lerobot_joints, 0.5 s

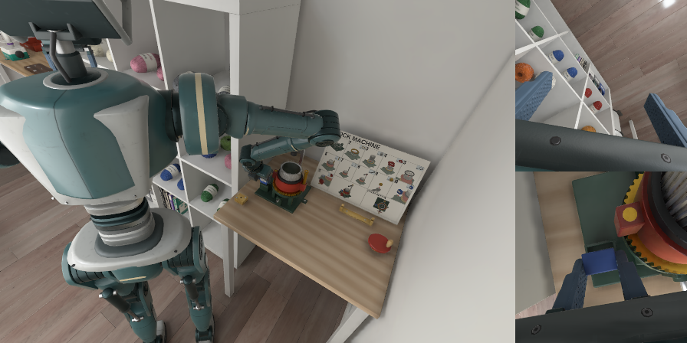R joints -4 82 -51 123 13 -65 -66, 277 -445 84, 31 -40 -86, -71 -70 6, 34. L joints 113 37 -98 83 107 -98 45, 510 203 456, 0 0 -100, 0 100 0, 110. Torso joints 501. Base. Camera -481 -224 801, 73 -19 -65, -20 -98 6
{"right_j1.pos": -3.8, "right_j2.pos": 81.8, "right_j3.pos": -51.0, "right_j4.pos": 122.5, "right_j5.pos": 12.7, "right_j6.pos": -64.9, "right_j7.pos": -65.9, "right_grip.pos": 31, "left_j1.pos": 113.1, "left_j2.pos": 37.4, "left_j3.pos": -98.2, "left_j4.pos": 83.0, "left_j5.pos": 107.5, "left_j6.pos": -98.2, "left_j7.pos": 45.5, "left_grip.pos": 100, "t1.pos": 501.5, "forward.pos": 0.0, "left.pos": 0.0, "turn_left.pos": 0.0}

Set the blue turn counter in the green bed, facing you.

{"right_j1.pos": -3.4, "right_j2.pos": 81.7, "right_j3.pos": -50.7, "right_j4.pos": 120.5, "right_j5.pos": 13.2, "right_j6.pos": -63.1, "right_j7.pos": -67.1, "right_grip.pos": 0, "left_j1.pos": 113.1, "left_j2.pos": 37.4, "left_j3.pos": -98.2, "left_j4.pos": 83.0, "left_j5.pos": 107.5, "left_j6.pos": -98.2, "left_j7.pos": 45.5, "left_grip.pos": 100, "t1.pos": 501.5, "forward.pos": -0.1, "left.pos": 0.0, "turn_left.pos": 0.0}
